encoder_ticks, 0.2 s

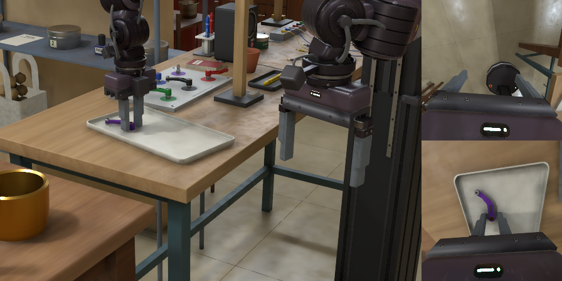R joints 23 68 -76 84 -37 -16 5, 294 -419 19, 0 0 -100, -100 0 0, 26. L joints 8 -7 14 92 -47 -102 33, 472 217 182, 0 0 -100, 0 -100 0, 110. Torso joints 946. Base. Camera 1220 732 578, -66 -65 -38, -70 71 2
2308,2816,1180,3003,1629,1864,2105,26,2140,1965,2206,3098,1516,885,2426,110,946,0,0,2048

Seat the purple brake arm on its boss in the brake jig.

2309,2817,1180,3000,1628,1869,2102,0,2140,1965,2206,3098,1516,885,2426,110,946,0,0,2048
